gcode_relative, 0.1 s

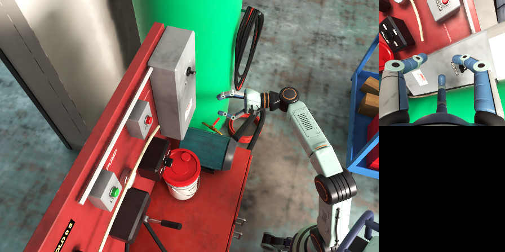R 516 -275 618, 96 25 -11, 27 -80 54, 55, tips 0 -41 147, 28 16 147, -28 16 147. Camera 379 453 1604, 19 -50 -84, -95 -31 -3

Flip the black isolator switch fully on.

G91 G1 X13.9 Y-15.9 Z6.8 A-2.1 B-1.6 C-2.4 S48.1
M100 (index) 1.2 0.8 0.0
M100 (middle) -1.2 0.8 0.0
